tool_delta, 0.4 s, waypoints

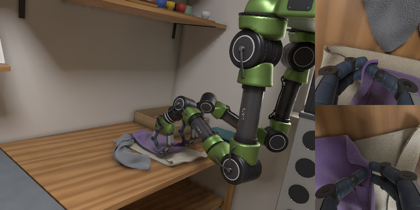R 204 479 1305, -4 100 4, 70 6 -71, 1, tips 0 -8 142, 12 10 145, -12 8 144. L 77 479 1169, -4 100 4, -86 -6 51, 0, tips 0 5 141, 12 -8 144, -12 -11 145. Base. Camera 533, 3 23 97, 99 -13 0

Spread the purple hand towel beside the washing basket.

R496485505477501498499t500518490i500483492m500485493 L502517504522505499500t500484491i500515493m500517492 B500500500
